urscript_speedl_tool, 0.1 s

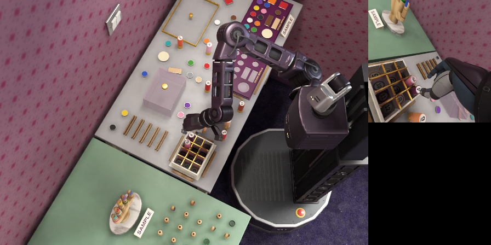R 53 1665 591, -1 100 2, -100 -1 0, 18, tips 13 18 104, 13 61 106, 6 36 62, -9 34 55, -18 33 50. Base. Camera 1801, 1 94 35, 100 -2 0

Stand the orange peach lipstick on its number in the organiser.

speedl(in_tool([-0.002, -0.012, -0.006, 0.00, 0.00, 0.00]), a=5)
rq_move(199)
set_thumb([0.000, 0.000, 0.000])
set_index([0.000, 0.000, 0.000])
set_middle([0.000, 0.000, 0.000])
set_ring([0.000, 0.000, 0.000])
set_little([0.000, 0.000, 0.000])
set_base([-0.170, 0.025, -0.46])
